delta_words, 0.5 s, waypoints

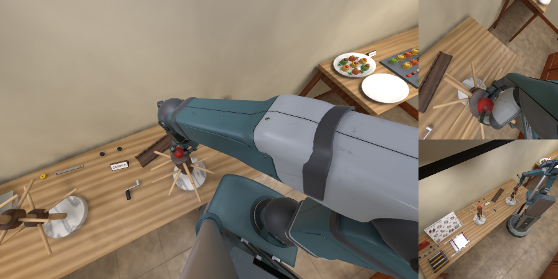R -115 504 192, -57 80 -19, 75 61 26, 32, tips 11 24 124, 24 68 125, 6 75 125. Base. Camera 1736, 0 90 43, 100 0 0

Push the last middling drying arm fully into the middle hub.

R tipaway 0 close 32t512535486i497487496m499479493 B500500500
